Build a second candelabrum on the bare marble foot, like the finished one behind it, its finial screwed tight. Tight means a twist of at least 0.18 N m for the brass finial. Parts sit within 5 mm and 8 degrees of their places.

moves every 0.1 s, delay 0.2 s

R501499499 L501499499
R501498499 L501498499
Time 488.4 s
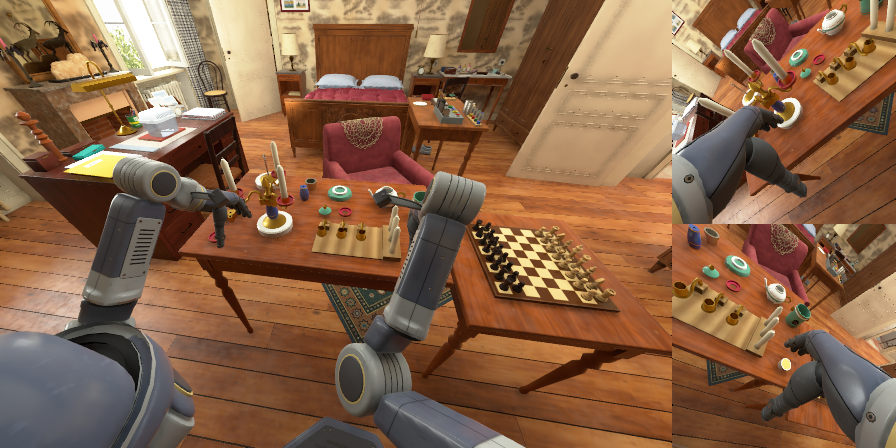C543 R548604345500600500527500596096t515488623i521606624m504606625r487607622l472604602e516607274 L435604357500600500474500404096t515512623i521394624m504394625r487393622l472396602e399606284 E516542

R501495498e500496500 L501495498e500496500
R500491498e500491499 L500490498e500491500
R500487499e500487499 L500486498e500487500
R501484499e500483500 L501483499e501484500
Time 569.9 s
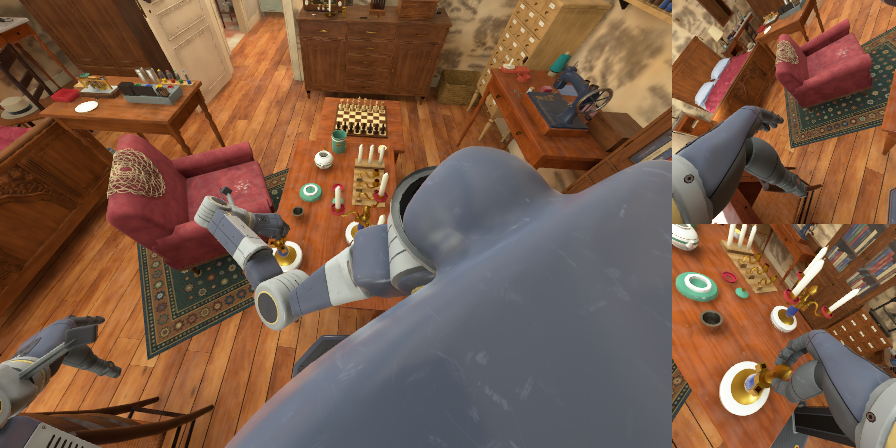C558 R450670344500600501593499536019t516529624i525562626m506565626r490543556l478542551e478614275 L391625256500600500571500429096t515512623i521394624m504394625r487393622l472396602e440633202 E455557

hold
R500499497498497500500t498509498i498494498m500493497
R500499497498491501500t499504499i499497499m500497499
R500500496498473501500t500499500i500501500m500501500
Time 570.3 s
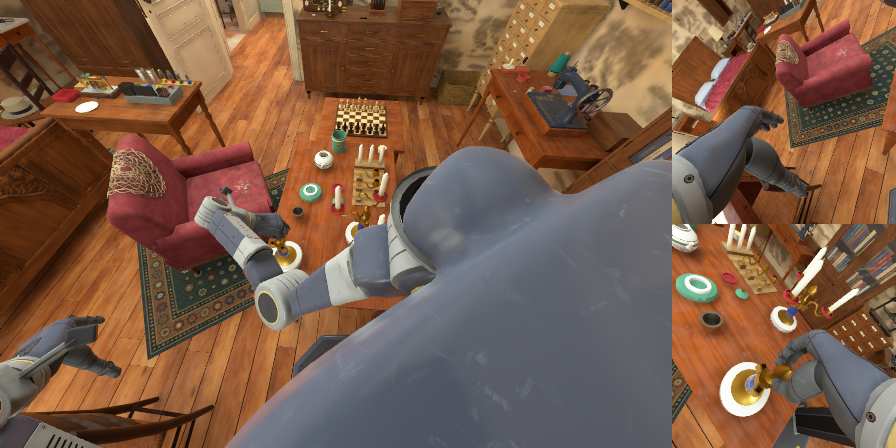C558 R450670344501600502593499536020t516529624i525562625m506565626r490543556l478542551e478614276 L391625256500600500571500429096t515512623i521394624m504394625r487393622l472396602e440633202 E455557

R500500496498454500500t500498500i500502500m500502500
R500500497499446500500t500497500i500502500m500503500
R500500498500445500500t500496500i500502500m500504500
R501499499500445500500i500501499e555524497
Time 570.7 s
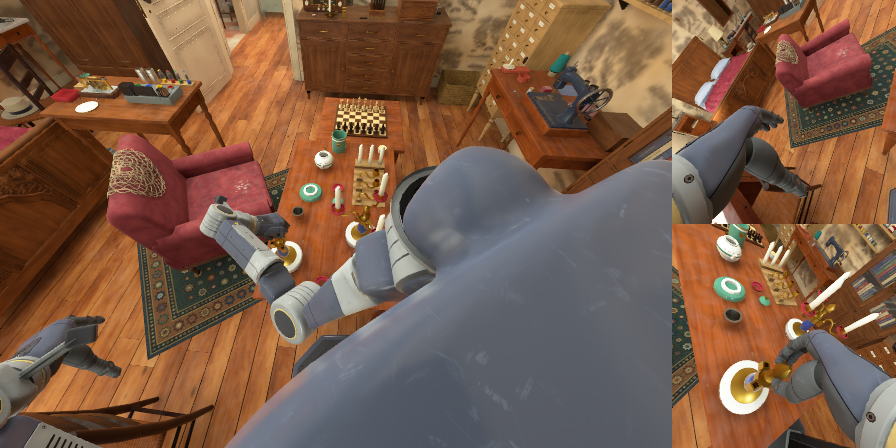C558 R450670344500600500565500576024t516527624i525566626m506567626r490543556l478542551e494625269 L391625256500600500571500429096t515512623i521394624m504394625r487393622l472396602e440633202 E455557

R501499500499445500500
R501500500500446500500
R502500500500448500500i500502500r500499502l500499502
R502499500500452500500t499500500i499502500m500499499r500499504l501498503e526504512
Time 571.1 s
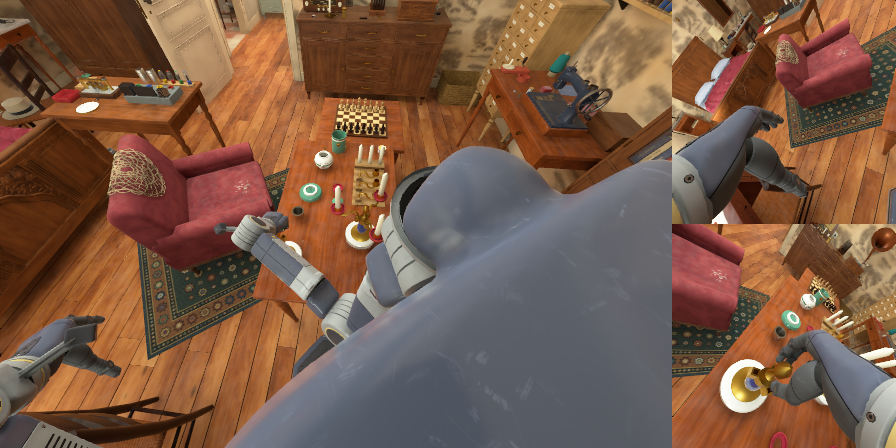C558 R450669343500600500487500599030t516524624i525568625m506570626r490543556l478542551e517634270 L390624257500600500571500429096t515512623i521394624m504394625r487393622l472396602e440633203 E455557

R502500500500455501500r500497505l501498506
R503501500499456500500r500499506l500499503e501500511
R501500500499455500500e491499516
R501500501499454501500r500501503l500500502
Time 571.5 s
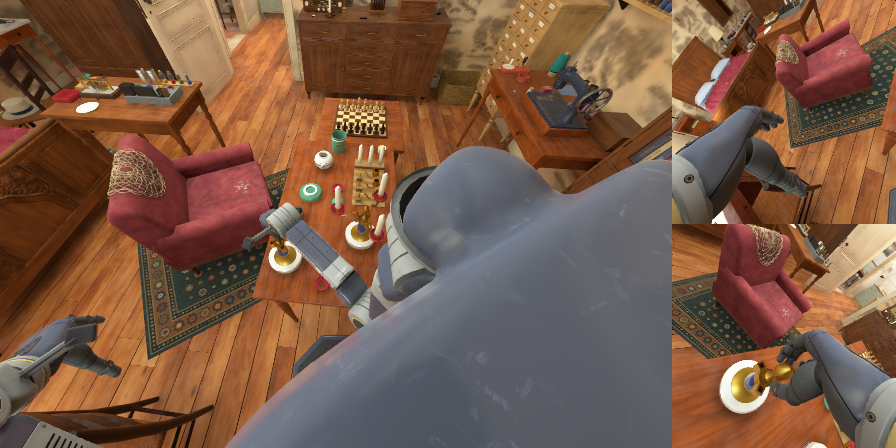C558 R450670343500600500424500565031t515524624i524570625m506569625r490540561l479540556e523635275 L390625257500600500571500429096t515512623i521394624m504394625r487393622l472396602e440633202 E455557

R501500501500451501500r500500502e473495527
R501500501500447500500r500500502
R501499501500445500500l500500502
R500498500500445500500
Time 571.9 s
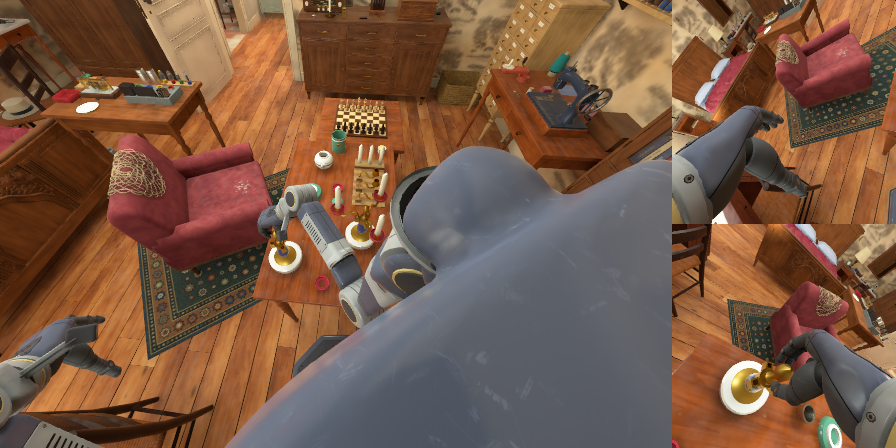C558 R450670344500600500400500498030t515524624i524570625m506569625r490540565l478540558e513632286 L390625257500600500571500429096t515512623i521394624m504394625r487393622l472396602e440633202 E455557

R501499500500445500500
R502499500500450500500t500504500i500496500m500497500l501499501
R502499500500472500500t500505500m500496500
R501499499500495500500i500496500m500496500
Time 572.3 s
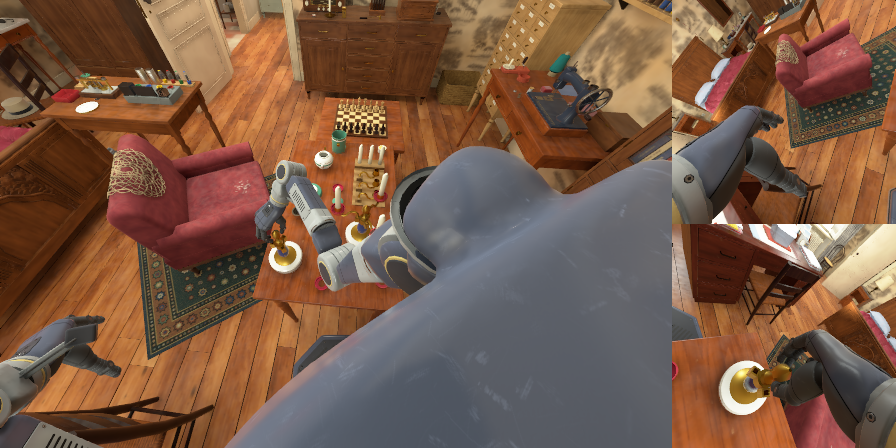C558 R450670344500600500435500424030t515524624i524569625m506569625r490541566l478540559e502624304 L391625257500600500571500429096t515512623i521394624m504394625r487393622l472396602e440633202 E455557

R501499498500505500500t500501500i500496500m500496500
R501499498500510500500t500499500i500496500m500496500
R500500499500527500500i500495500m501500500
R501500499500545500500t501504500i500499500m500499500
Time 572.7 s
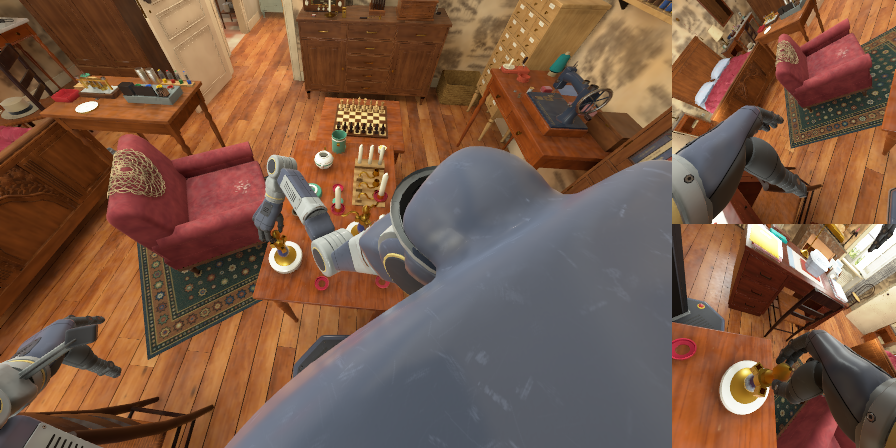C558 R450669344500600500442500418023t514526625i524564625m506565625r490541566l479539560e502624304 L391625256500600500571500429096t515512623i521394624m504394625r487393622l472396602e440633202 E455557

R502500499500553500500t501509498i499499499m500498499r500500499l500501498
R501499499501554500500t501512497i499496498m499494498r500500497l500500497
R501499499501553500500t501513496i499494498m500492497
R501499499500551501500t501511497r500500497l501500497
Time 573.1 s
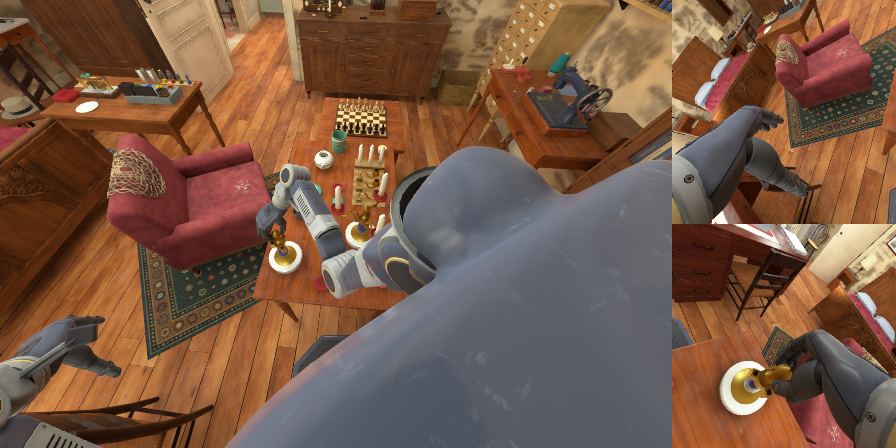C558 R450670344501600500404501472021t515528624i524563625m506565626r490541565l479539559e513632287 L391625256500600500571500429096t515512623i521394624m504394625r487393622l472396602e440633202 E455557

R501499499500549501500r500500497e524505473
R501499498500546500500t501511497m499491496l501501498e515502479
R501499498500545500500r499500497l500500498e508501485
R501499499500545500500e498499489
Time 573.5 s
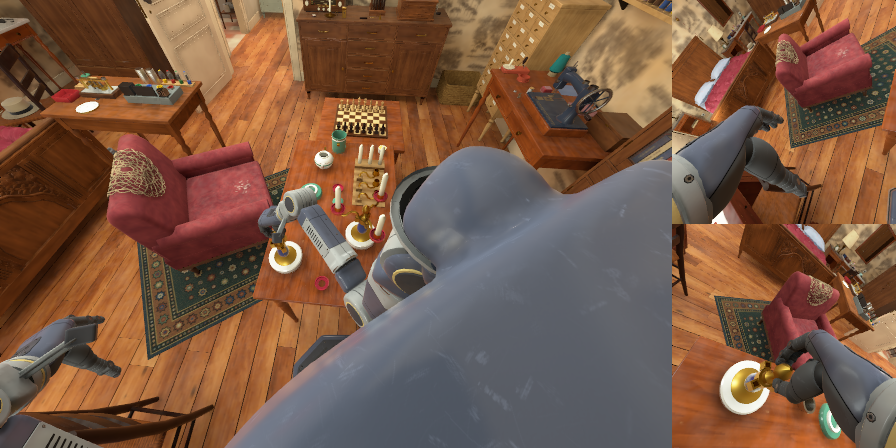C558 R450670344500600500411500546020t514529624i524562625m507565626r491540561l479539555e524635275 L391625257500600500571500429096t515512623i521394624m504394625r487393622l472396602e440633202 E455557

R501499498500546499500r500501497l500500498e484497488
R501499498500550499500
R501499498500553499500t501509498m500491497r500501498l500501498
R501499498500554499500t501510497
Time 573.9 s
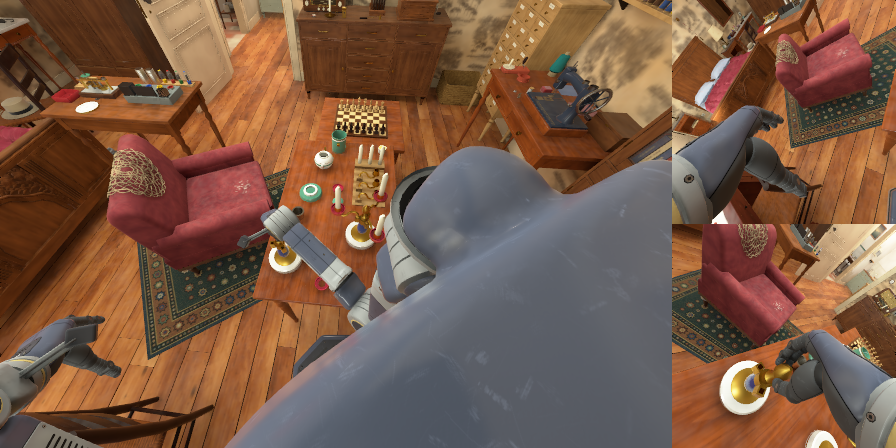C558 R450670344500600500462500593019t515530624i524563625m506565625r490541558l479540553e519634270 L391625256500600500571500429096t515512623i521394624m504394625r487393622l472396602e440633202 E455557

R501499497500554499500r499501498l500501499e440479491
R501499497499555499500t500511497l500501499
R500499497499555500500r500501499
R500499498499554499500
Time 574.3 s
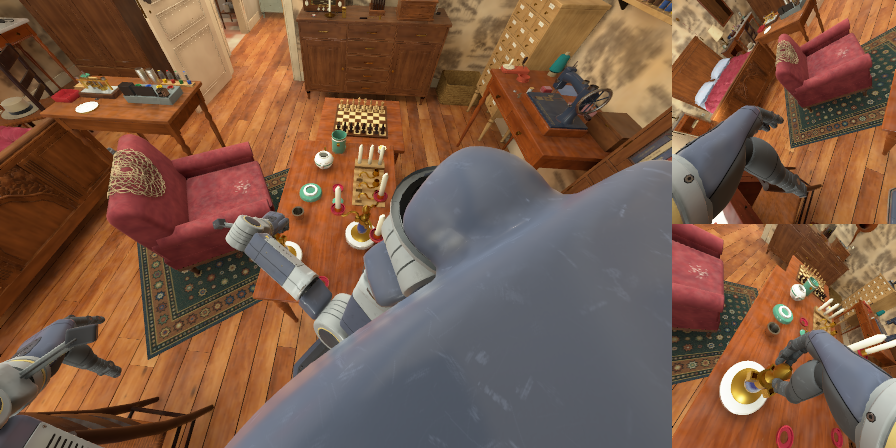C558 R450670344499600501542500591019t516530624i524563625m507565626r490542556l478541551e495626267 L391625256500600500571500429096t515512623i521394624m504394625r487393622l472396602e440633202 E455557

R500498498499549499500
R500498497499529500500
R500498497499509500500
hold
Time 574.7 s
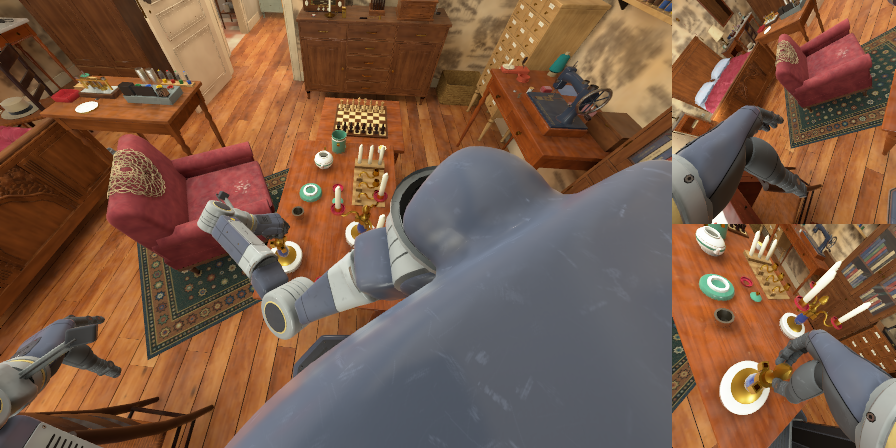C558 R450670344500600501592500538019t515530624i524563625m507565626r490542556l478541551e478614275 L391625256500600500571500429096t515512623i521394624m504394625r487393622l472396602e440633202 E455557

hold
R501499499500500500500
Rt499510497r500501500
hold
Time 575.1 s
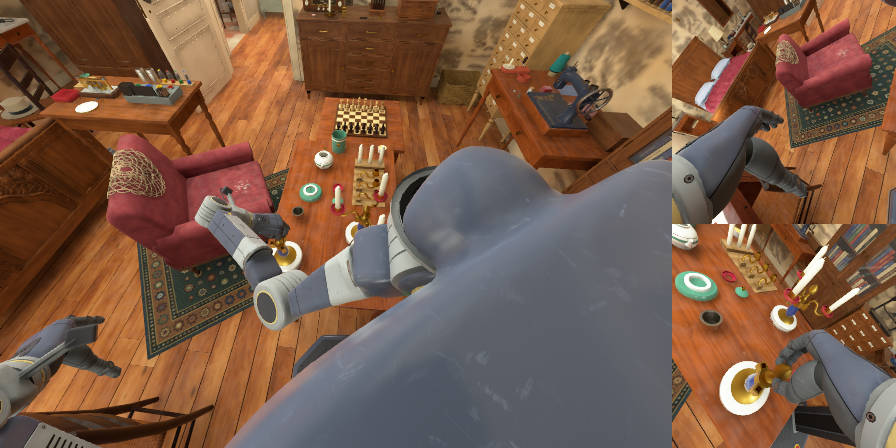C558 R450670344500600501594500535019t515529624i524563625m507565626r490542556l478541551e478613276 L391624256500600500571500429096t515512623i521394624m504394625r487393622l472396602e440633202 E455557

hold
R501499500500500500500
hold
R501499499
hold
Rt499510498i499496499
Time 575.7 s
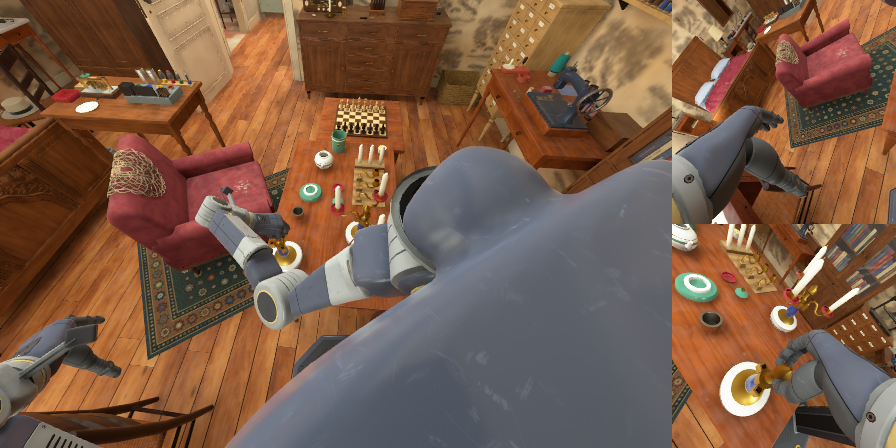C558 R450670345500600502594499535019t515529624i524562625m506564625r490543556l478541551e478613276 L391625256500600500571500429096t515512623i521394624m504394625r487393622l472396602e440633202 E455557

R501499498499498500500t500505499i500498500m500497499
R500498497498494500500t500499500i500501500m500501500
R500499496498479500500t500498500i500501500m500502500
R500499497499459501500t499497500i500502500m500503500
R501499498500448501500t499496500i500502500m500503500
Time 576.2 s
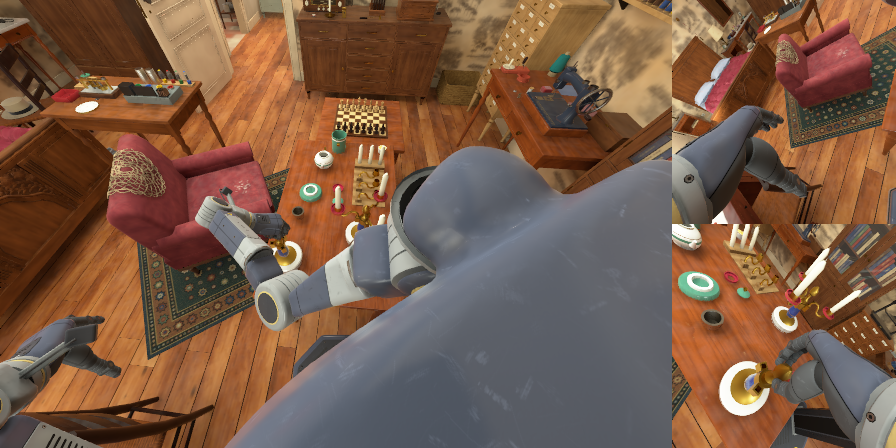C558 R450670344500600500590500543022t515528624i524564626m507566626r490543556l478541551e481616273 L391625256500600500571500429096t515512623i521394624m504394625r487393622l472396602e440633202 E455557

R501499498501445500500t500498500i500501499
R501499499500445500500i499499499
R501499500500446500500i499498499
R502500500500447500500
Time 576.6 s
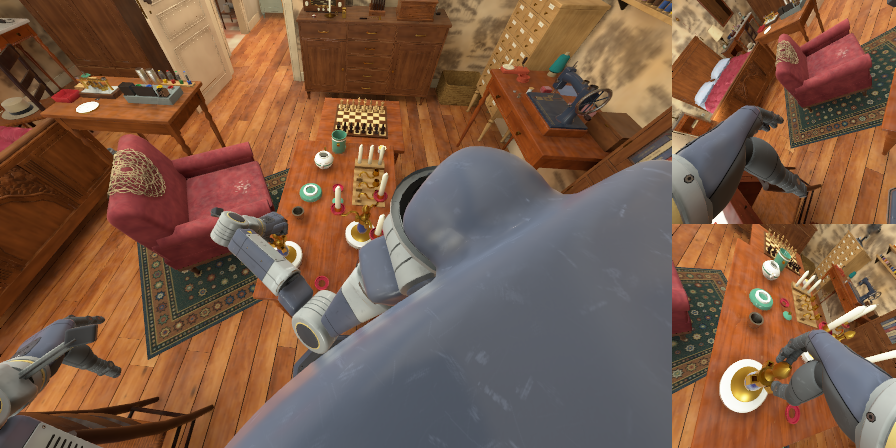C558 R450670344500600500534500594029t515525624i525568625m506570626r490543556l478541551e504630268 L391624257500600500571500429096t515512623i521394624m504394625r487393622l472396602e440633203 E455557

R502500500500447500500
R502499500500450501500
R502499500500454501500i500501500r500499501l500500501e516502510
R502501500500456500500i500502500r500497503l500500503e504501512
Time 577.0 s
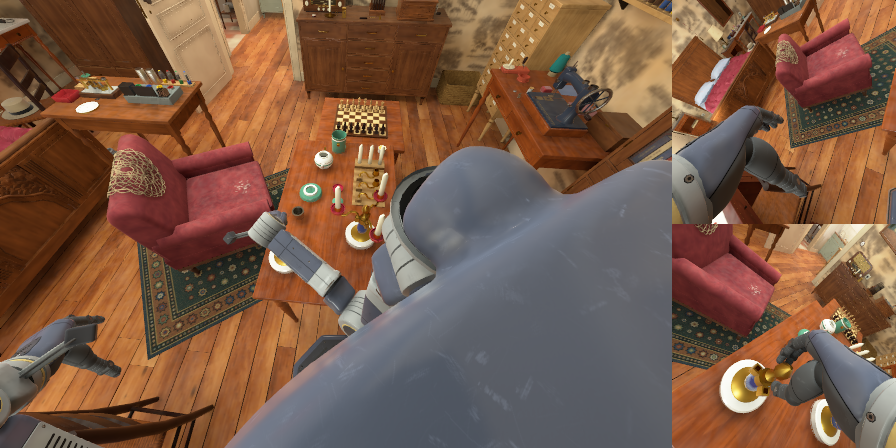C558 R450670343501600500455500589028t515525624i524567625m506570626r490543556l478541551e522634272 L390625257500600500571500429096t515512623i521394624m504394625r487393622l472396602e440633202 E455557

R502501501499456500500r500498506l500499503e492500514
R501500501499455500500r500499506l501498505e484498519
R501500501500452501500e479496527
R502500501500448501500r500500503l501499504
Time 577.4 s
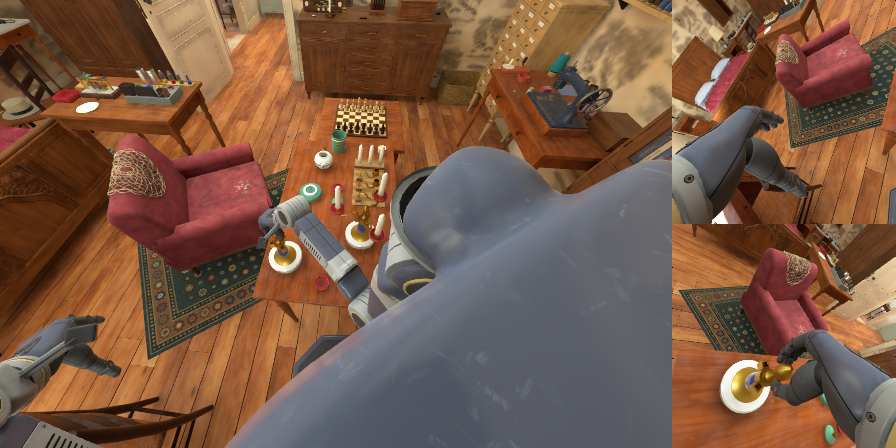C558 R450670344501600500409501540029t515525624i524568625m506570626r490540561l478541554e521634278 L390624257500600500571500429096t515512623i521394624m504394625r487393622l472396602e440633203 E455557

R501499501500446500500i500501500l500500502
R500498500500445500500r500500502l500500502
R501499500500445500500
R501499500500446500500
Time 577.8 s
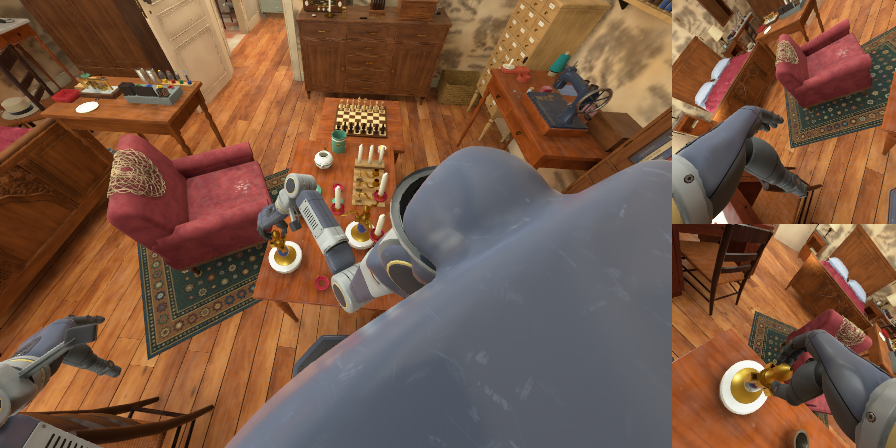C558 R450670344500600500407500463030t515525624i524569625m506570626r490540564l479539558e508629294 L390624257500600500571500429096t515512623i521394624m504394625r487393622l472396602e440633202 E455557

R501498500500462500500
R501499500500485500500r500500501
R501499499500497500500
hold
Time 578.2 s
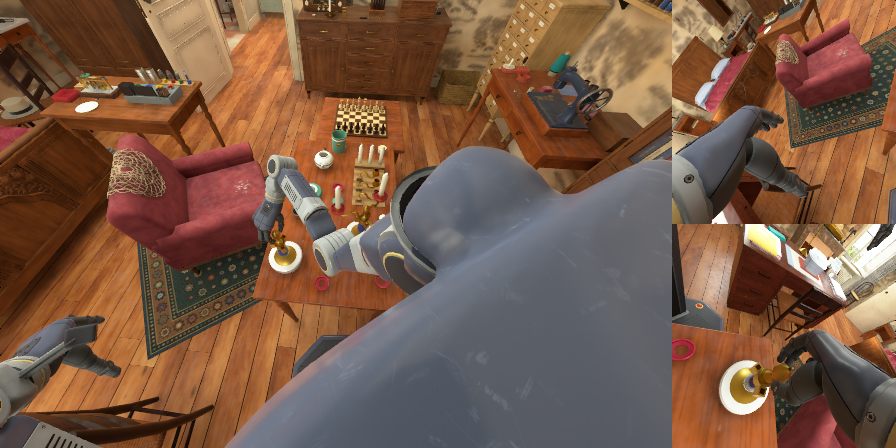C558 R450669344500600500449500414030t515525624i524569625m506570626r490541566l479539559e502622306 L391625256500600500571500429096t515512623i521394624m504394625r487393622l472396602e440633202 E455557

hold
R501500499
R501500499500501500500t500504500i500497500m500494499
R501500499500504500500
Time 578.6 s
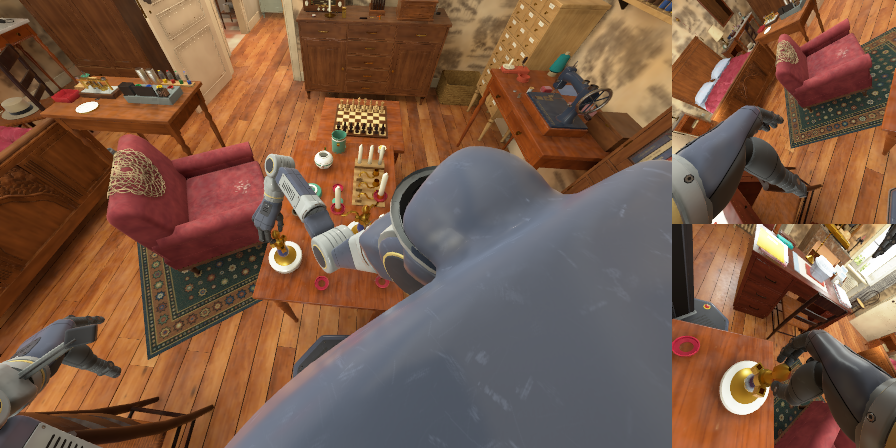C558 R450669344500600500450500413030t515525624i524569625m506570626r490540566l479539559e502622307 L391624256500600500571500429096t515512623i521394624m504394625r487393622l472396602e440633202 E455557

R500500499500506500500t500504500i500497500m500494499
R501499499500507500500t500499500i500497500m499500500
R501499499500512500500i500497501m500501500
R501500499500526500500i500497501
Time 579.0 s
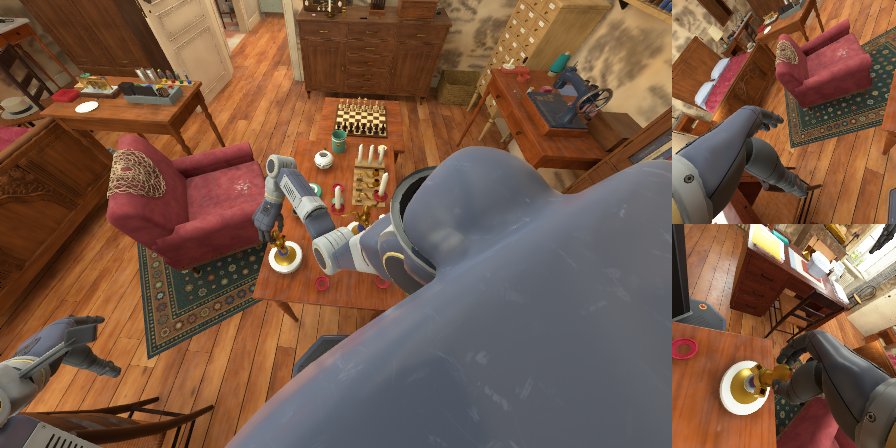C558 R450670344500600500444500417023t515527624i524566625m507565625r490541566l479539559e503623305 L391624256500600500571500429096t515512623i521394624m504394625r487393622l472396602e440633202 E455557

R501500499500538500500i500495500
R501499499501543500500t500502500i500498500m500499500
R501499499501544500500t501510498i499495498m500495498r500500498l500500499
R501500499500544501500t502518495i498492497m499492497r500500497l501500497
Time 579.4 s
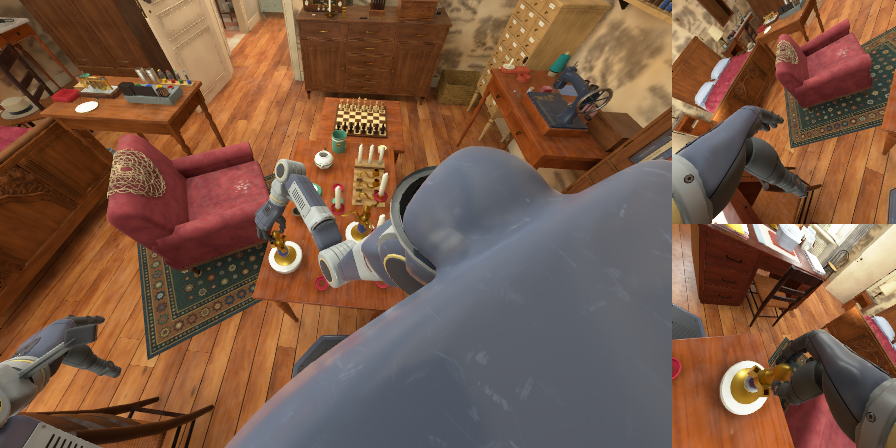C558 R450670344501600500414500449024t515526624i524563626m506566625r490541566l479539559e509630294 L391624256500600500571500429096t515512623i521394624m504394625r487393622l472396602e440633202 E455557

R501500499500544501500m499491497
R501499499500544500500t502512497i499494498m500493498r500500497l501501497
R501499500500540500500t502512497i499493498r500500497
R501500500500486500500m500492497l500500498
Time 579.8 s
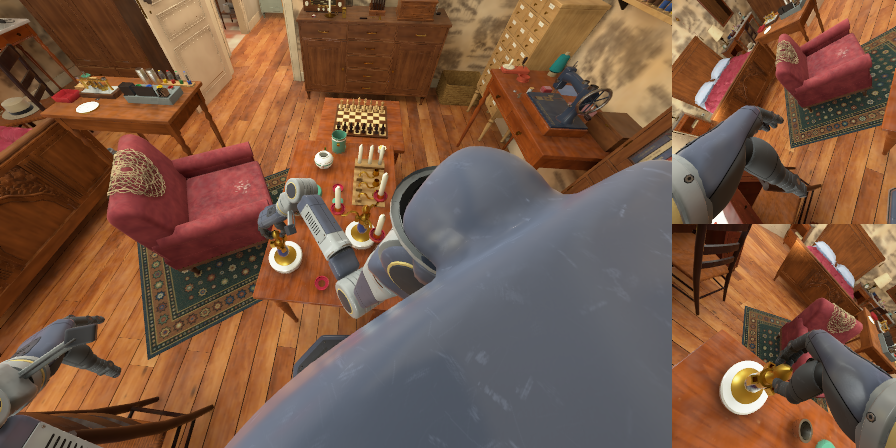C558 R450670344500600500401500514019t515530624i524562625m506565625r490540563l479539557e521634280 L390624257500600500571500429096t515512623i521394624m504394625r487393622l472396602e440633202 E455557

R501500499500470500500r500500497l500500498
Rt500512497l500500498
Rr499500497l500501498
hold
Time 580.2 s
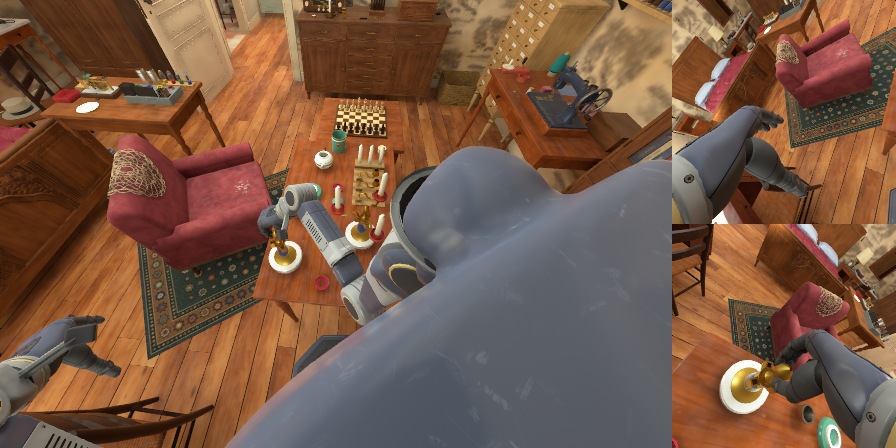C558 R450670344500600500401500511019t516530624i524562625m506564625r491540560l479540554e519634282 L390624257500600500571500429096t515512623i521394624m504394625r487393622l472396602e440633202 E455557

R501499499500499500500t499508498i499496499m500496499r500500499
R501499499500496500500t500501500i500499500m500499500r501500501l500499501
R501500499500491500500t501499500i500501500m500501500
R501500500500485500500t501497500i500502500m500502500r500500501
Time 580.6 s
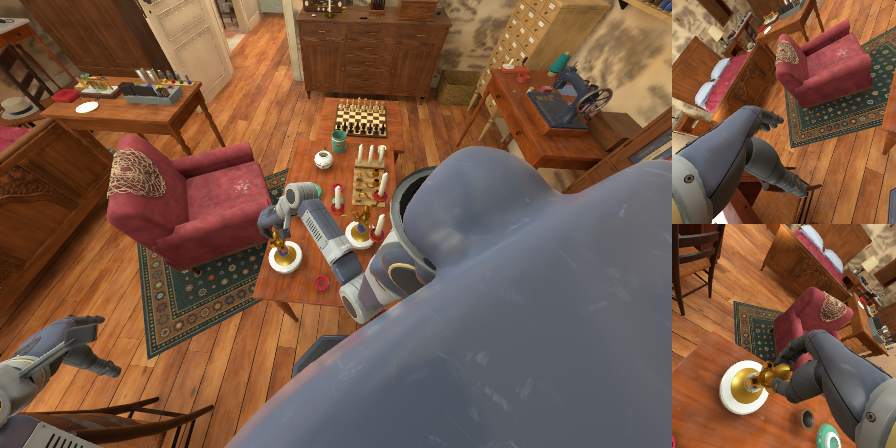C558 R450670344500600500400500510019t516529624i524562626m506565625r490540558l479541552e518634283 L390624257500600500571500429096t515512623i521394624m504394625r487393622l472396602e440633202 E455557

R501500500500485500500t499507499i499496499m500497499r499500507l500499506
Rt499515496i499491497m500492497r499500504l501500504
R501499499500500500500t500516496r499501499l500501500
R501499499500503501500t500518494i499490497m500492497r500500497l501501497
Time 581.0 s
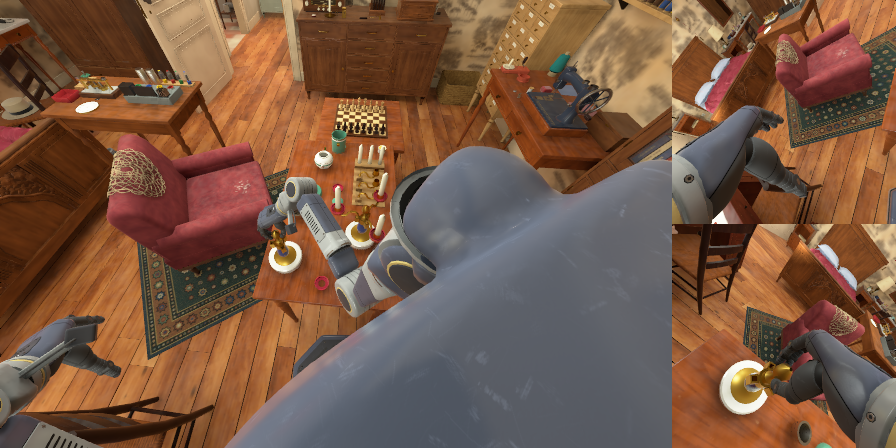C558 R450670344500600500400500491020t517529624i524563625m506565625r490540563l478539556e515633286 L390624257500600500571500429096t515512623i521394624m504394625r487393622l472396602e440633202 E455557

R501499499500503501500t501521493i498489497m499490496r500500497
R501499499500503500500t501522492i498488496m499489496r500501497l501501498
R501499499500503500500r500501497l500501498
R501499500500503500500t502522493l500500498
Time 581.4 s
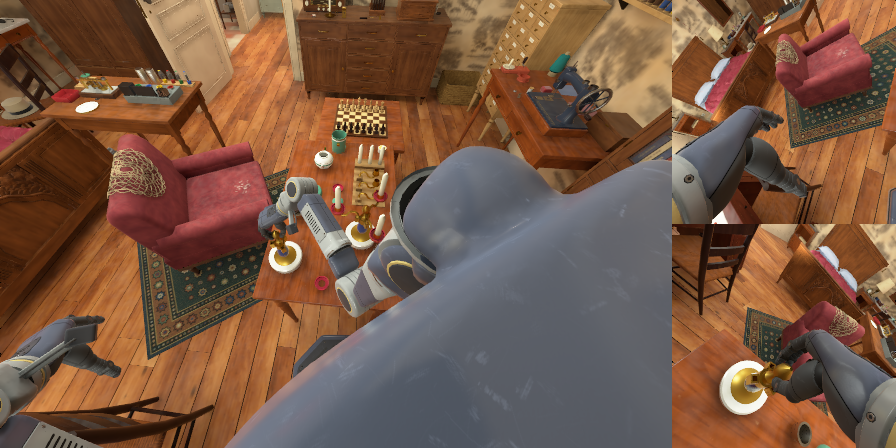C558 R450670344500600500400500495018t516530624i524562625m506564625r490540560l479540554e516633285 L390624257500600500571500429096t515512623i521394624m504394625r487393622l472396602e440633202 E455557

R501499500500506500500r500501498l500501498
R501499500500515500500
R501499499500522500500
R501499499500525500500t503522492r500501499
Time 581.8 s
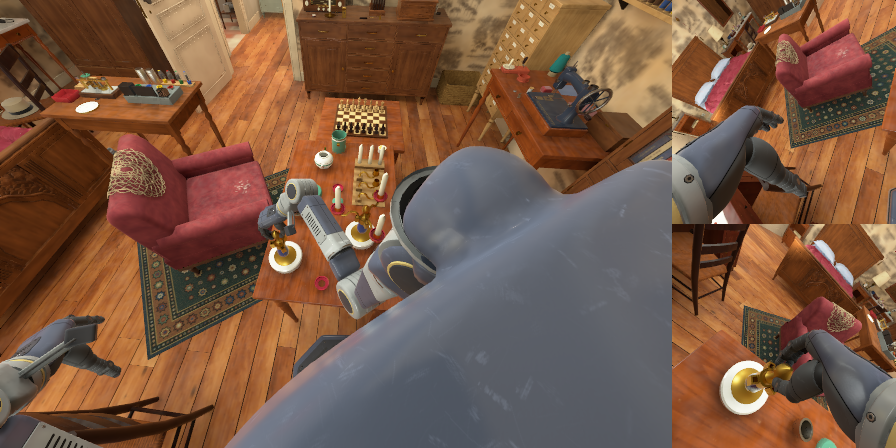C558 R450670344500600500400500503018t515530624i524562625m506564625r490542557l479541552e518634283 L390624257500600500571500429096t515512623i521394624m504394625r487393622l472396602e440633202 E455557

R501499499500525500500
R501499499501525500500t504522492
R501499499501521500500t504523491i497488496m500488495
R501499499500511500500
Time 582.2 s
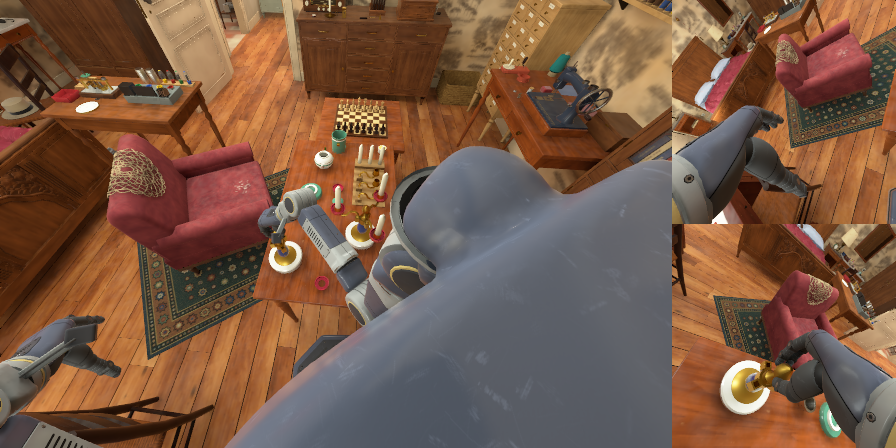C558 R450670344500600500408500540018t515530624i524562625m506565625r490543556l478542551e524635278 L390624257500600500571500429096t515512623i521394624m504394625r487393622l472396602e440633202 E455557

Rt503522492m500489495
Rt504524491i498486495m499487495
Rt503521493i498488496m499489496
hold
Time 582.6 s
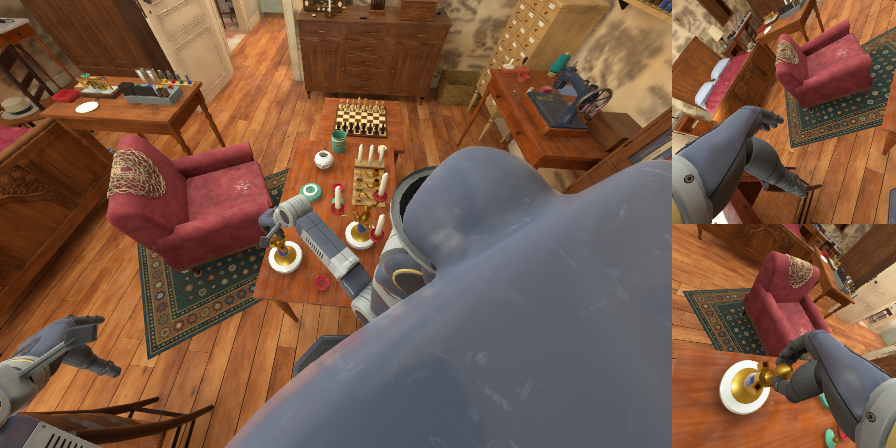C558 R450670344500600500415500553018t516531624i523562625m507565625r490543556l478542551e525635277 L390624257500600500571500429096t515512623i521394624m504394625r487393622l472396602e440633202 E455557

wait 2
R502499499
hold
Rt504523492i498487496m500488495
Rt504526490i498485495m500486494
Rt503524491i498487495m500488495
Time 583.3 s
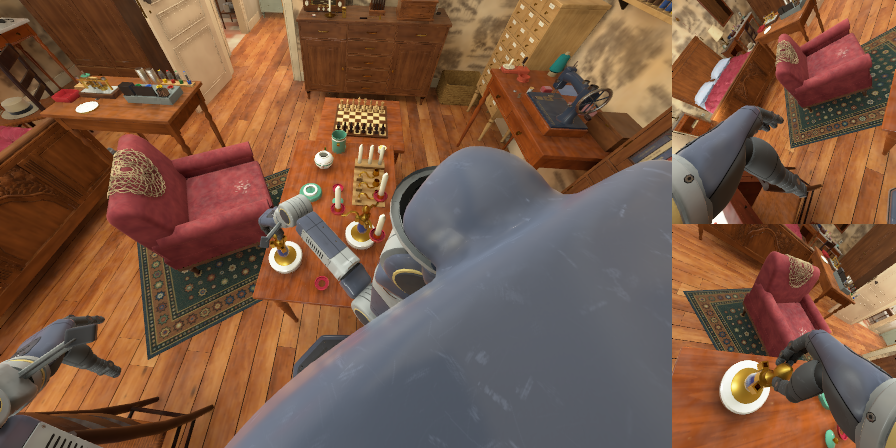C558 R450670343500600500415500553018t516531624i523562625m506565625r490543556l478542551e526635277 L391625257500600500571500429096t515512623i521394624m504394625r487393622l472396602e440633202 E455557

Rt501510497i499494498m500495498
Rt500499500i500501500m499500500
Rt500498500i500502500m499502500
Rt500497500i500503500m500503500
R501499499t500496500i499503500m500503500
Rt499494500i500507500m500506500r500499502l500498502
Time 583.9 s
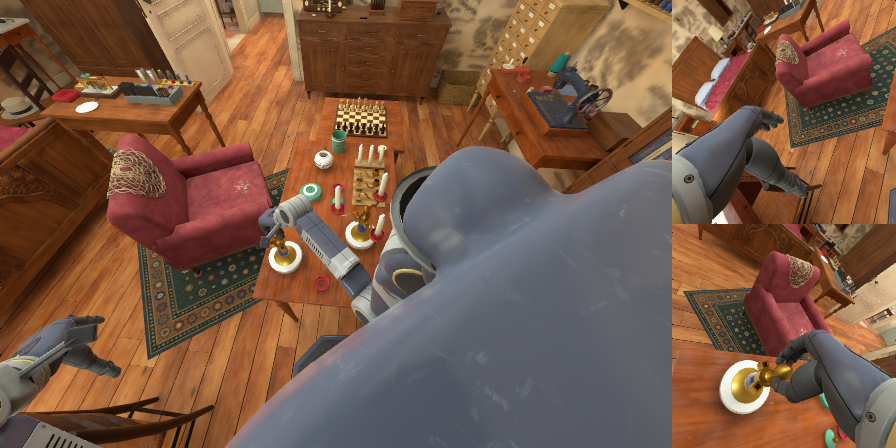C558 R450670343500600500415500553022t516529624i524565626m505567626r490543556l478542551e526635277 L391624257500600500571500429096t515512623i521394624m504394625r487393622l472396602e440633202 E455557

Ri500505500m500504500r500498506l501497503
Rm501501500l500498505
hold
Rr500500502
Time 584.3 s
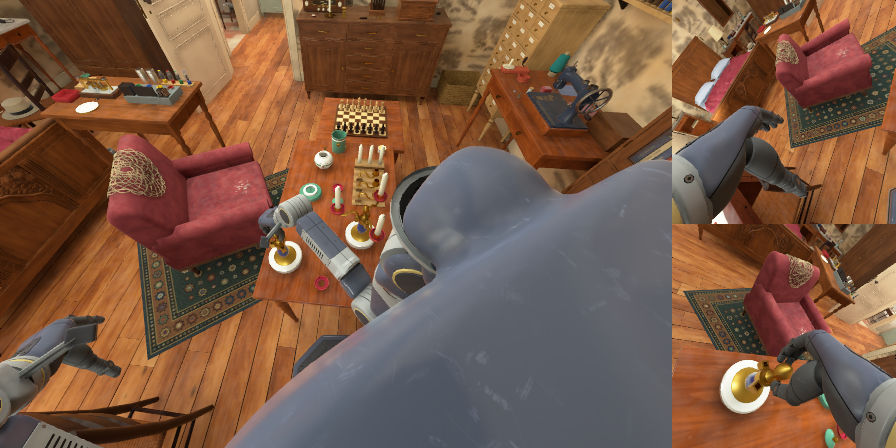C558 R450670343500600500415500553034t516523624i524571626m506572626r490541560l479539554e525635277 L390624257500600500571500429096t515512623i521394624m504394625r487393622l472396602e440633202 E455557

Rr500500502l501500502
Rr500500502
Rr500500502l500500502
Rr500500502l500500502
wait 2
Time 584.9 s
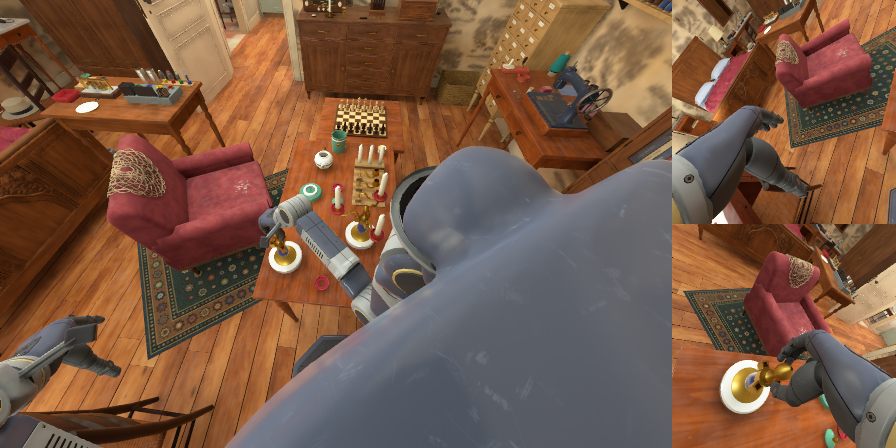C558 R450670343500600500415500553034t515523624i523571626m507571626r490541565l479539559e525635277 L390624257500600500571500429096t515512623i521394624m504394625r487393622l472396602e440633202 E455557

R501499499500497500500t500501500i500498499m500499499
R501499499500492500500t500506499i500496499m500496499r500500499l500500499
R501500500500476500500t500502500i500498500m500498500r500499500l501500500
R501500500500460500500t500506499i500497500m500497499r500500499l500500499
R501499501499452500500t499498501i500501501m500500501r500500501l500500501
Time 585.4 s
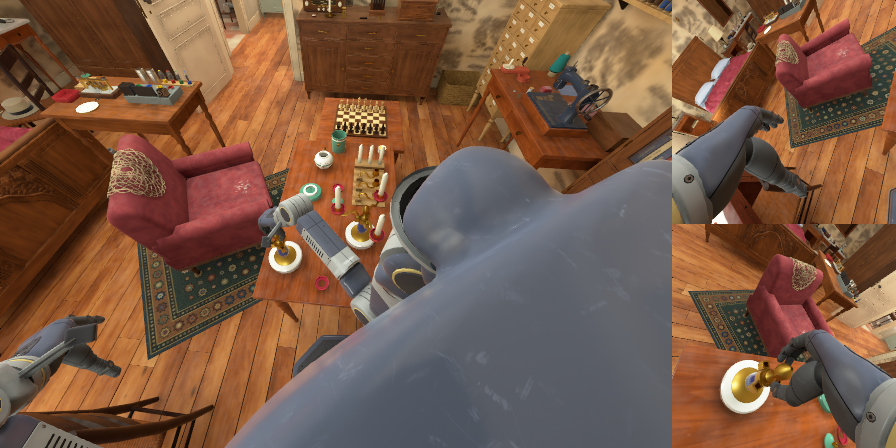C558 R450670343501600500410501543028t516526624i523569625m507569625r490541565l479539559e523635279 L390624257500600500571500429096t515512623i521394624m504394625r487393622l472396602e440633203 E455557

R501499501500450500500i500501500m500501500
R500499500500450501500
R501499500500449501500t500499500
R501499500500449500500
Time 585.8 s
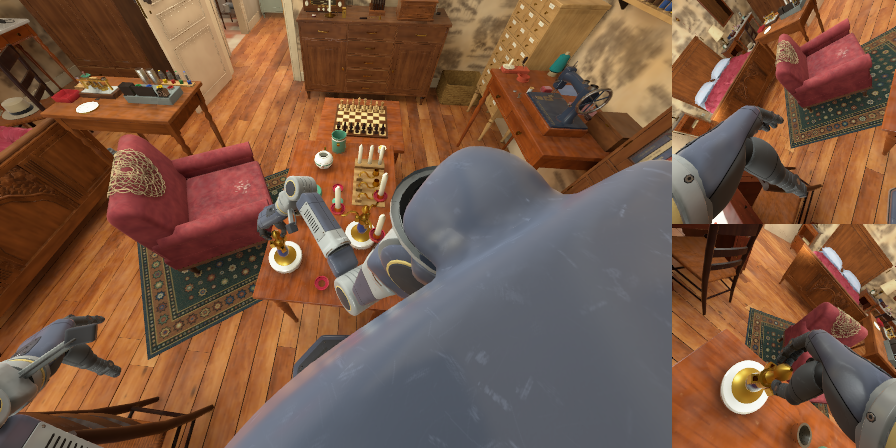C558 R450670344501600500404501473029t515525624i523569625m507569625r490540566l479539560e511631292 L390624257500600500571500429096t515512623i521394624m504394625r487393622l472396602e440633202 E455557

R501499500500452500500
R501499500500469500500
hold
hold
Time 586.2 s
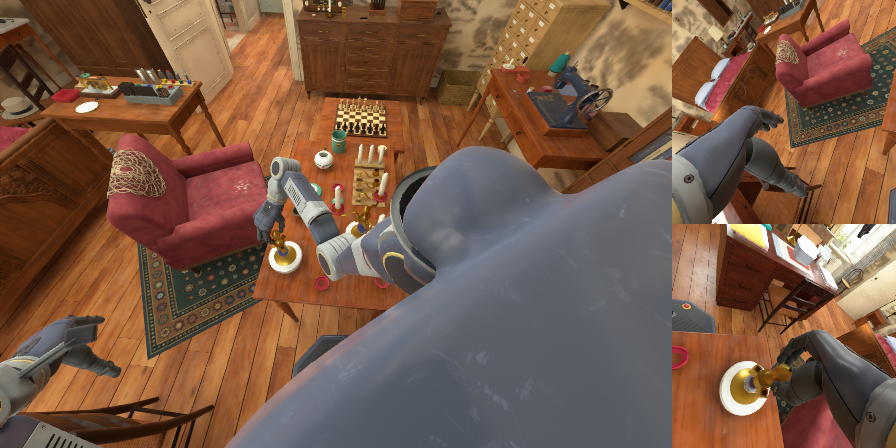C558 R450669344500600500446500416030t515524624i523569625m507570625r490540566l479539560e503623307 L391624256500600500571500429096t515512623i521394624m504394625r487393622l472396602e440633202 E455557

hold
R501500498500503500500t500505500i500496500m500496500
R501500499500506500500
R500499500500507500500t500505500i500496500m500496500
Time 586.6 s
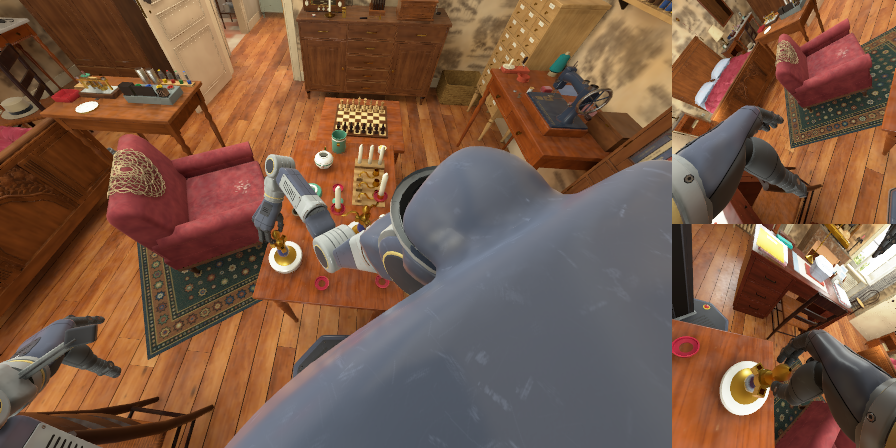C558 R450669344500600500449500414030t515525624i523569625m507570625r490540566l479539560e503623307 L391624256500600500571500429096t515512623i521394624m504394625r487393622l472396602e440633202 E455557

R500499499500507500500t500499500i500496500m500496500
R501500498500510500500i500496500m500496500
R501500498500513500500i500495500m499500500
R501499499500498500500i500495500m500501500
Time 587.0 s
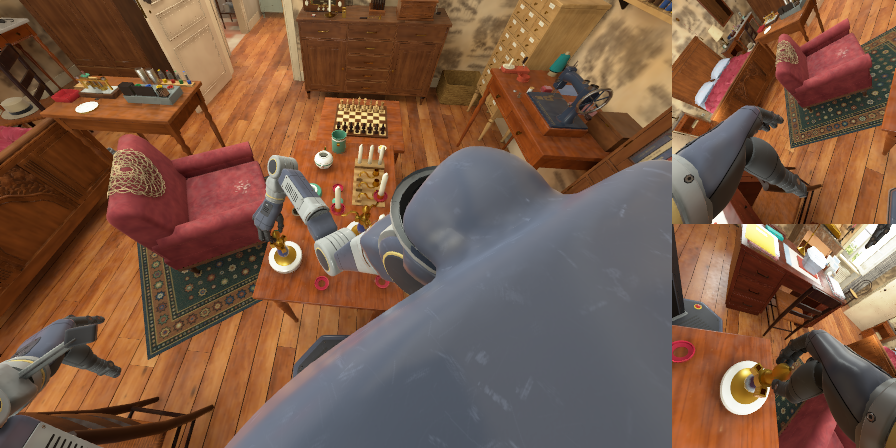C558 R450670344500600500440500420023t515526625i524564625m507565625r490540566l479539560e504624304 L391624256500600500571500429096t515512623i521394624m504394625r487393622l472396602e440633202 E455557

Rt501503500i500499500m500499500
Rt501507499i500500499m500497499r500500498l500500498
Rt500506499r500500497l501500497
Rt500506499i499497499m500496499
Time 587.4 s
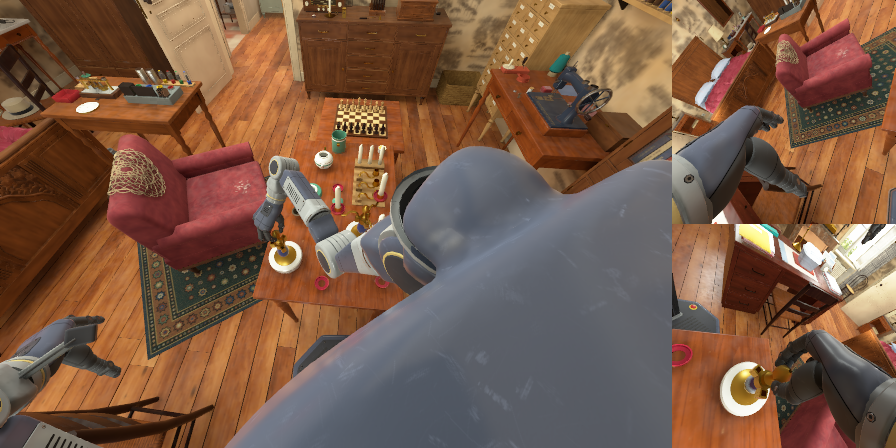C558 R450669344501600499439500421022t515526625i524561626m506564625r490540566l479539560e504624305 L390624257500600500571500429096t515512623i521394624m504394625r487393622l472396602e440633202 E455557

Rt500504499m500497499r500500498
R500499499500498500500t500501500i500499500m500499500r500500501l500500501
R500499500500494500500t500499500i500501500m500501500
R501499500500488500500t500498500i500503500m500503500l499500501
